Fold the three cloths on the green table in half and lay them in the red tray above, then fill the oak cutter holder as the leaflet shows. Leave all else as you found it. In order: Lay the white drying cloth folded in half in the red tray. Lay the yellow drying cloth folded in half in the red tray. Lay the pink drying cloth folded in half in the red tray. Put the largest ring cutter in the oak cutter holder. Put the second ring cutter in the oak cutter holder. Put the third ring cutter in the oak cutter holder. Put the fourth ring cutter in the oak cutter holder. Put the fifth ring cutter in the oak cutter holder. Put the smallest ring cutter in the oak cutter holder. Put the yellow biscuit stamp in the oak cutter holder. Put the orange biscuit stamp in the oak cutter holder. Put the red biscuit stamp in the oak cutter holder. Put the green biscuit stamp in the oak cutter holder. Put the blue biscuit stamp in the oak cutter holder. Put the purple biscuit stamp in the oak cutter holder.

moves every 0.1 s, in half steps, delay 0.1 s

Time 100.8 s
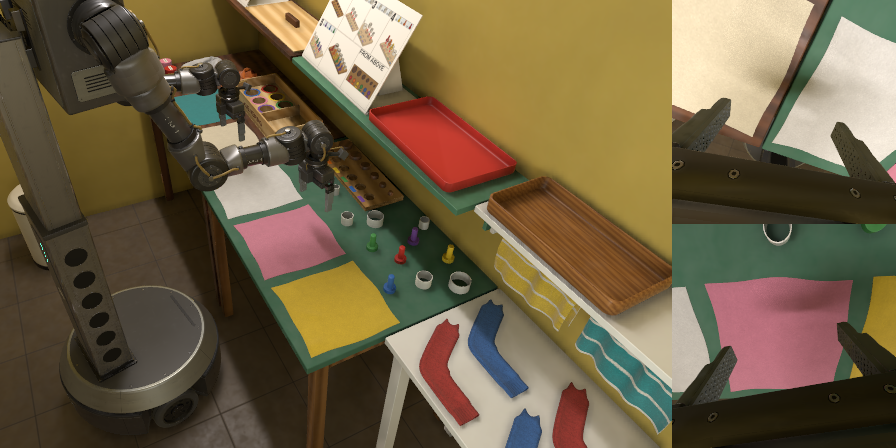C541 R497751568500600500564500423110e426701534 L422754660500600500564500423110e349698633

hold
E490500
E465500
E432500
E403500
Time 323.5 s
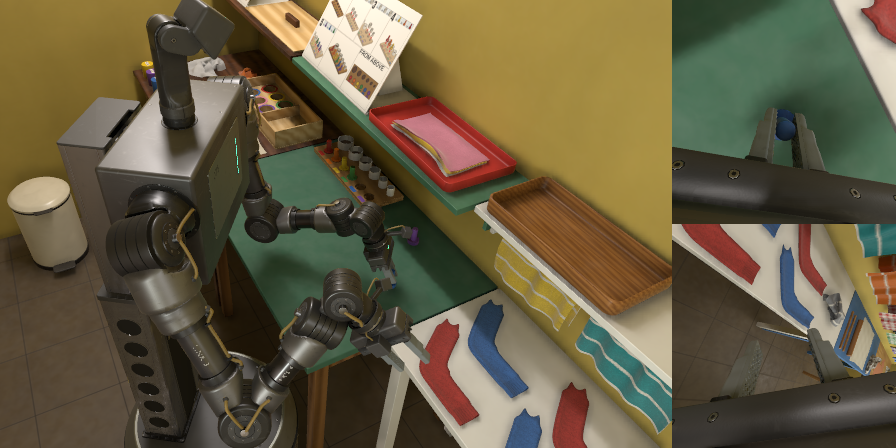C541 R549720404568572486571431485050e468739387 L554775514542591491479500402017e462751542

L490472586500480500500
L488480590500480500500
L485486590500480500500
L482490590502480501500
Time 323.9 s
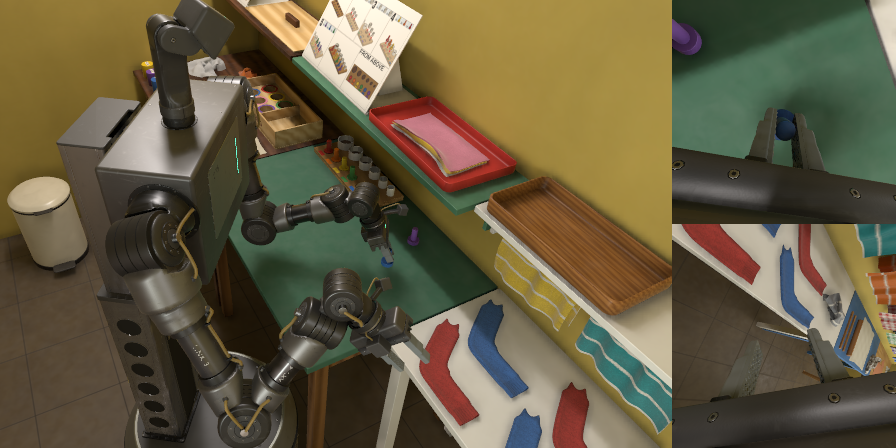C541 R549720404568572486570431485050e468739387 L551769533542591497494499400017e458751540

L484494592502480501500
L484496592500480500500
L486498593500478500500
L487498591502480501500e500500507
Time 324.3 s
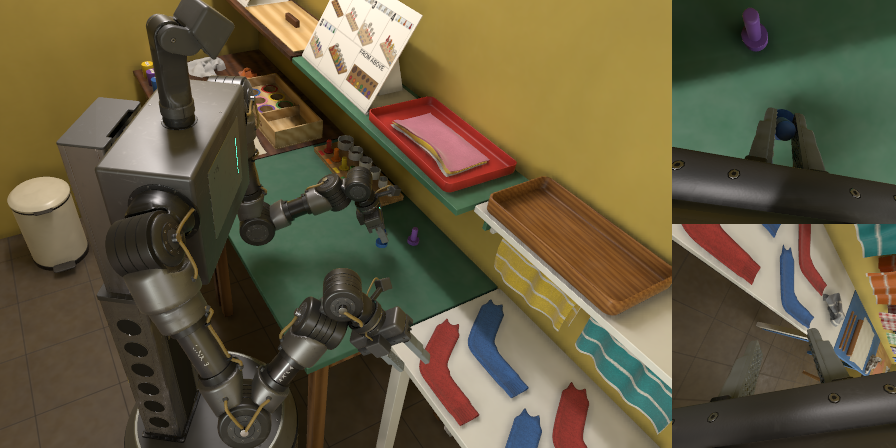C541 R549720404568572486570431485050e468739387 L548768551542591502508499400017e456752540

L487498591502480501500e504498508
L487498591501480498500e506498509
L486498593501480498500
L486498593502480501500
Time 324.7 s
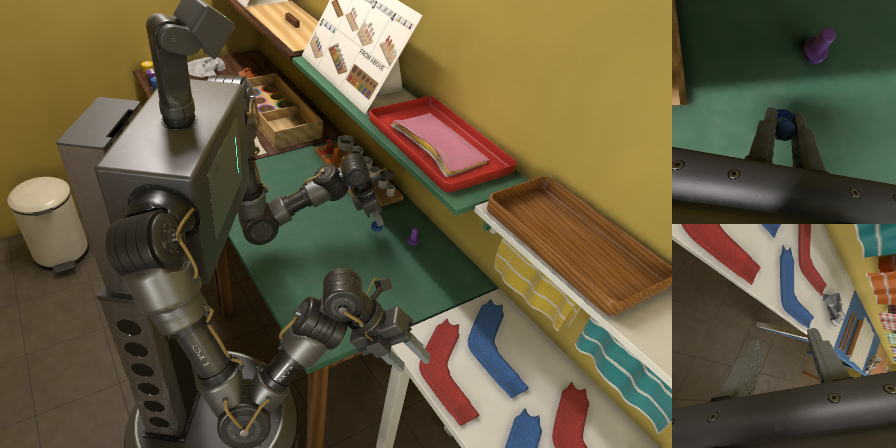C541 R549720404568572486570431485050e468739387 L546768568542591508520499402017e457751540

L487498591502480501500
L486498593502480501500
L484498592500482500500
L483498593500482500500
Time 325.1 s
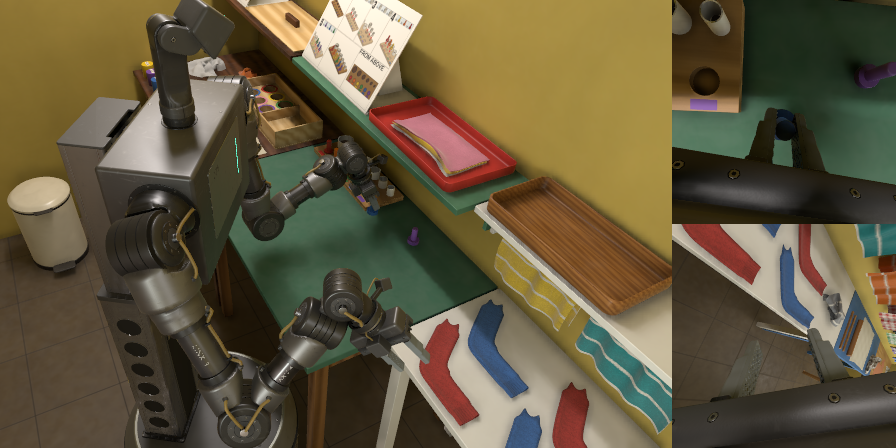C541 R549720404568572486571431485050e468739387 L544768586540591514533500406017e460751544

L482500590500482500500
L481500589503482500500
L480500591503482500500
L478500590500484500500
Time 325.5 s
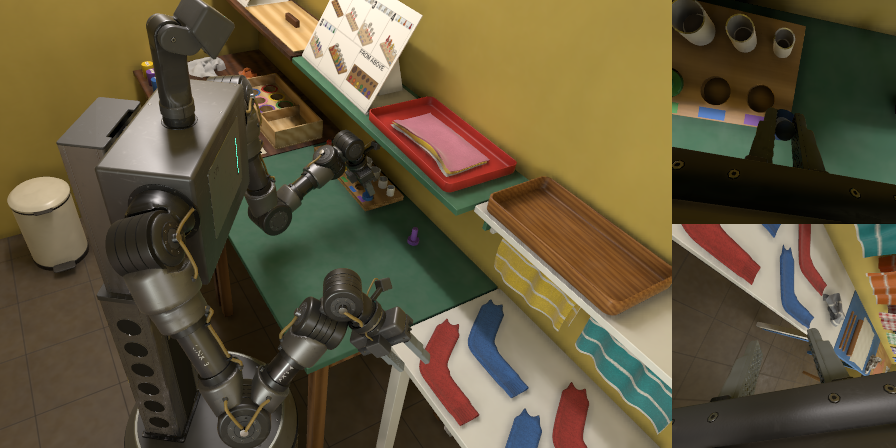C541 R549720404568572486570431485050e468739387 L540768607538591519545500411017e465750551

L480502587500484500500
L483502576500486500500
L484502560502490501500
L490500542500494500500
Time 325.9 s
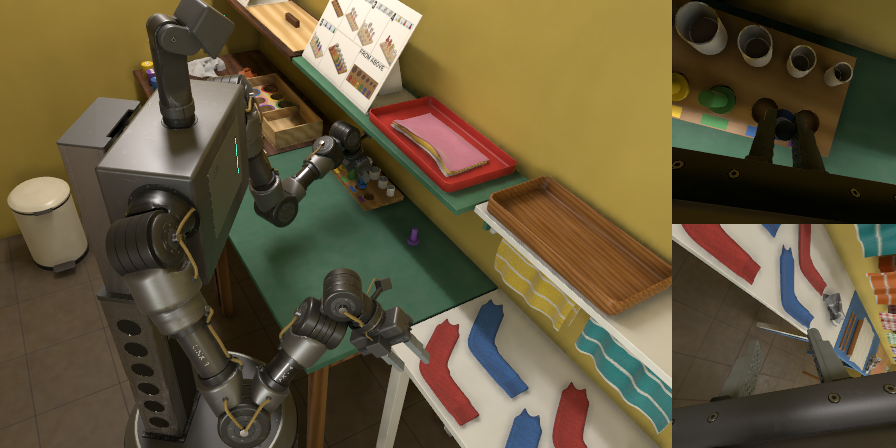C541 R549720404568572486570431485050e468739387 L536769623536591522554500416017e469748557

L494500523500496500500
hold
hold
hold
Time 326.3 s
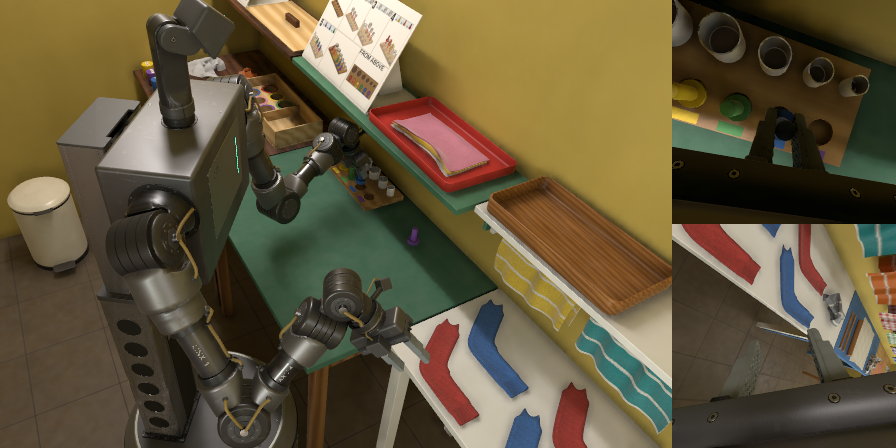C541 R549720404568572486571431485050e468739387 L536769626535591523555500416017e470748558

hold
L500508500
L500516500
L500520500
L500518500
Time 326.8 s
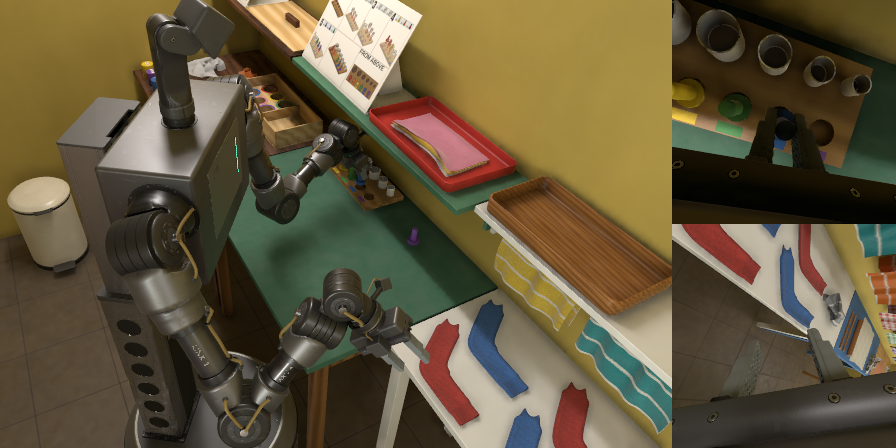C541 R549720404568572486570431485050e468739387 L536770626535591523555500416017e469748558

L500516500
L500514500
L500512500
L500508500
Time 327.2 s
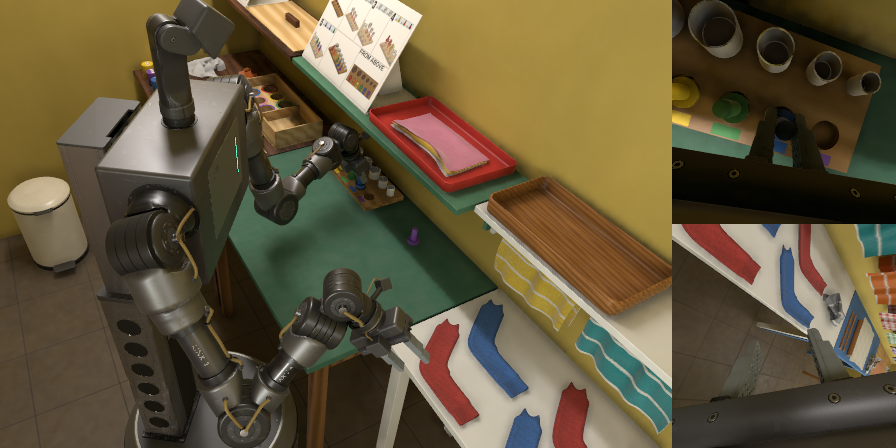C541 R549720404568572486570431485050e468739387 L536774626535591523555500416017e468748557

hold
L498502499
hold
hold
L498506499
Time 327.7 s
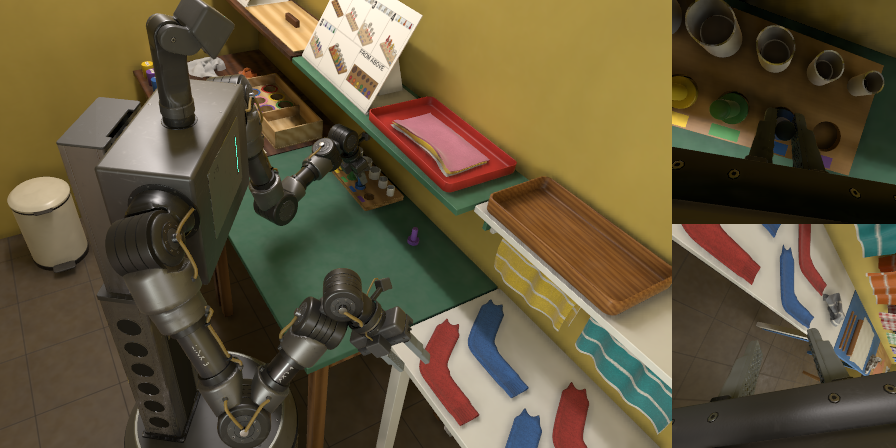C541 R549720404568572486570431485050e468739387 L536775626536591523555500416017e468749557

L498510499
L498512499
L498508499
L498504499
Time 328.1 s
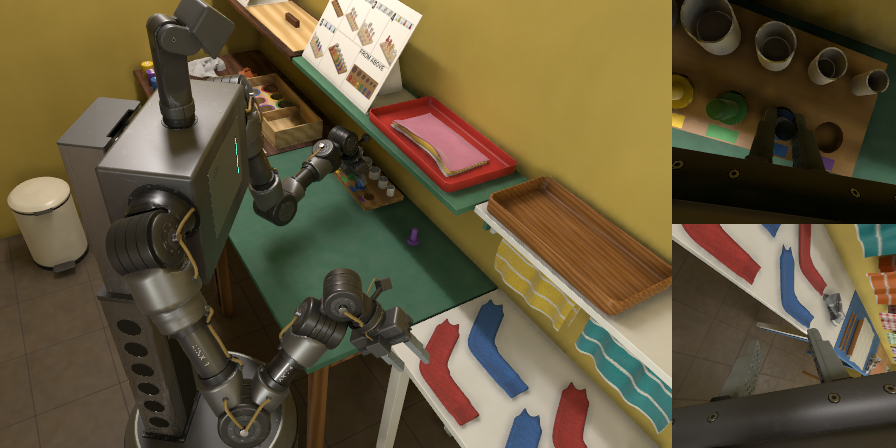C541 R549720404568572486571431485050e468739387 L536777626536591523555500416017e468749557

hold
hold
L498502499500500500517
hold
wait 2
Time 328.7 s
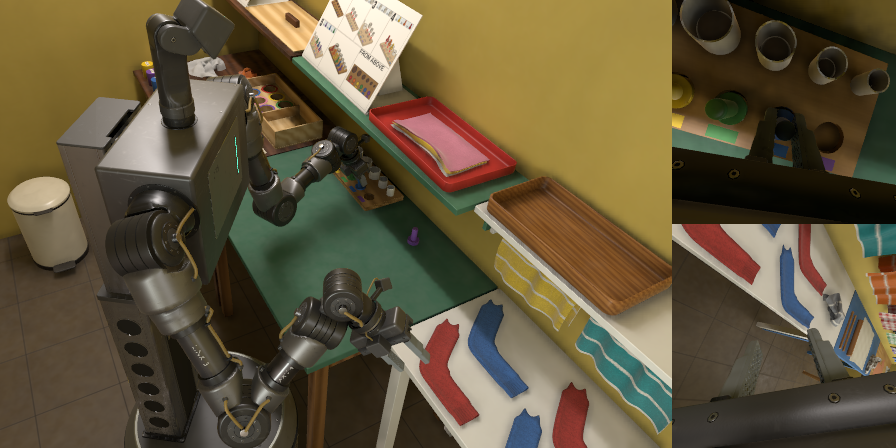C541 R549720404568572486570431485050e468739387 L536777626536590523555500417017e467749556

hold
hold
hold
hold
hold
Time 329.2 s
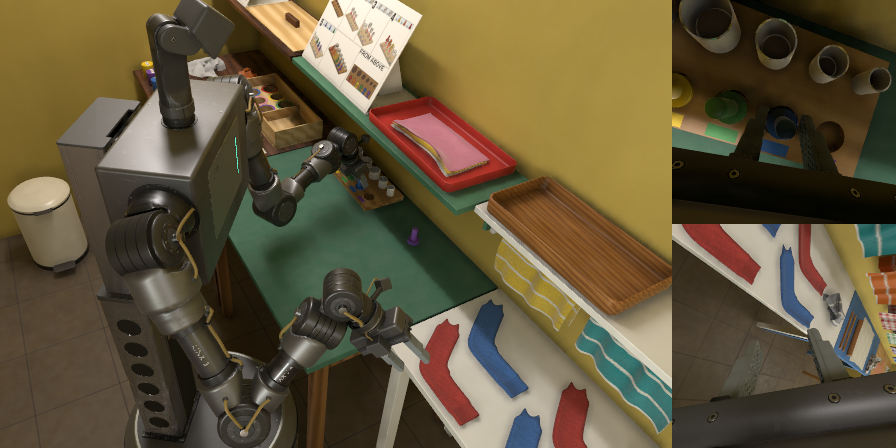C541 R549720404568572486571431485050e468739387 L536777625536591523555500417034e467749556

hold
L498480499
L496460495
L496448478500502500500
L503450458500504500500
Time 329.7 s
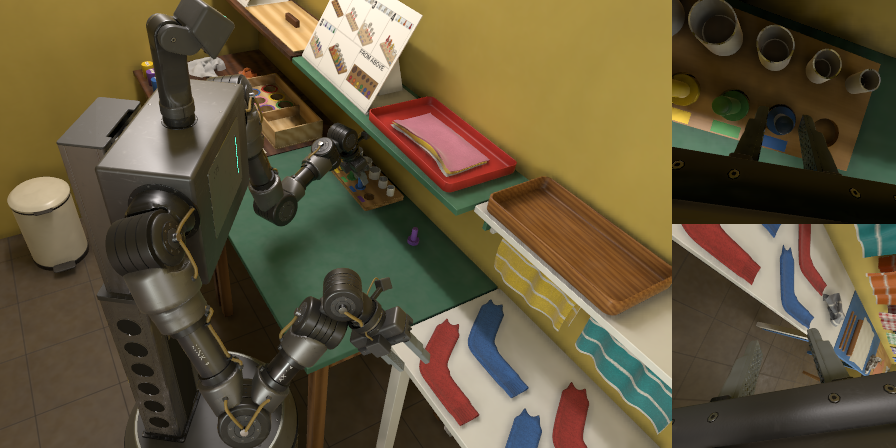C541 R549720404568572486570431485050e468739387 L535771624536591523555500416034e468749556

L518468437500508500500
L533486423500512500500
L540498416499512502500
L543498418499512502500
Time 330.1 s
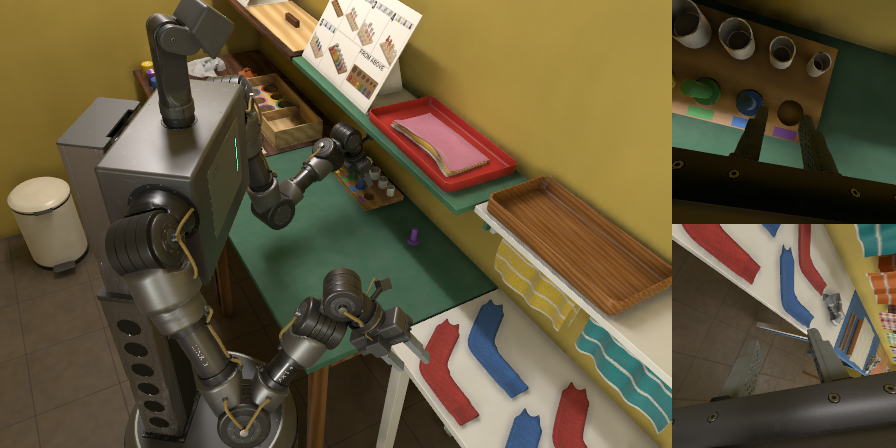C541 R549720404568572486570431485050e468739387 L539766611537591521550500413034e466749554

L543500418500512500500
L543502418500512500500
L543502415498512499500
L545502416498512499500
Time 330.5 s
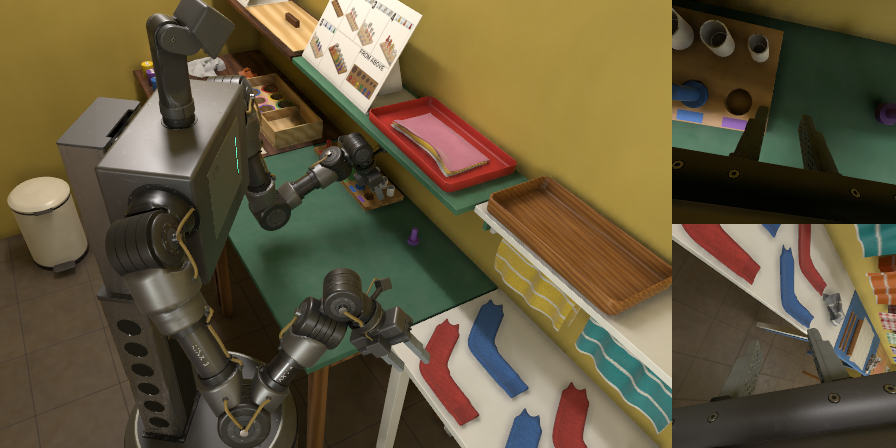C541 R549720404568572486570431485050e468739387 L548766595538591518543501410034e464750554

L546504418498512499500
L548506421500512500500
L552508424500510500500
L554508423498510499500
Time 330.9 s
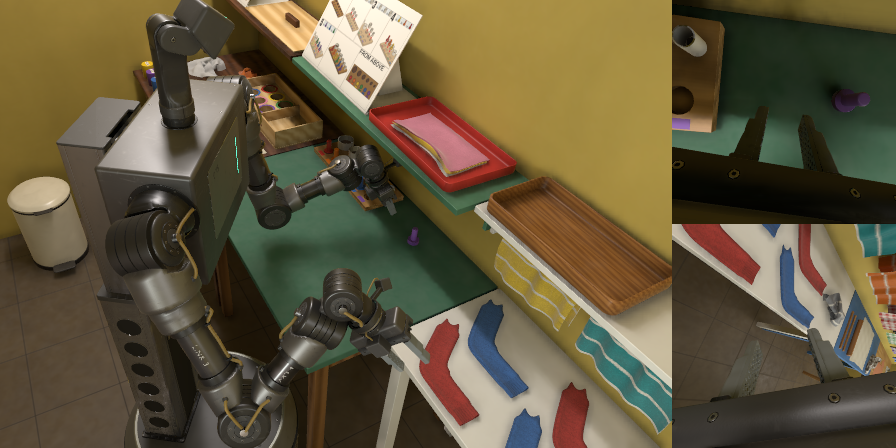C541 R549720404568572486570431485050e468739387 L557767578539591515535501406034e465749555

L554508431498510499500
L550508437498508499500
L539508452500506500500
L527506465500504500500
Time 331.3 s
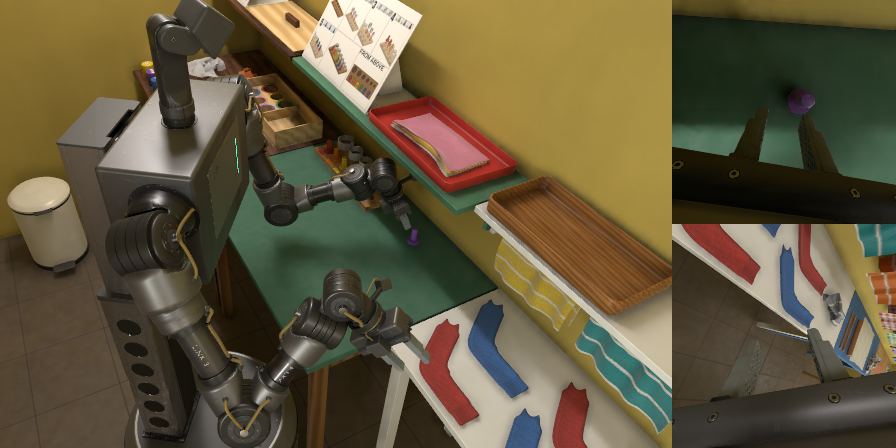C541 R549720404568572486571431485050e468739387 L568769563540591513530500405034e473747557

L514502483
L505500493498502499500
hold
hold
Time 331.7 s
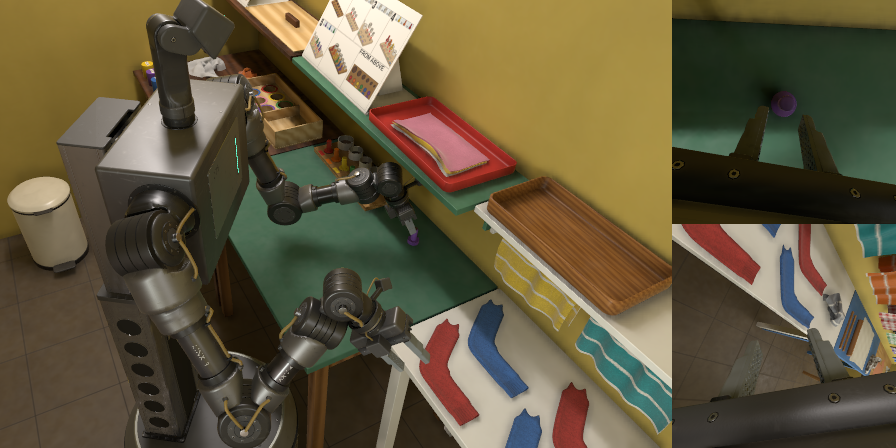C541 R549720404568572486570431485050e468739387 L570770561540591512528500404034e475747556

hold
L506506502
L510514503
L515522503
L517528504
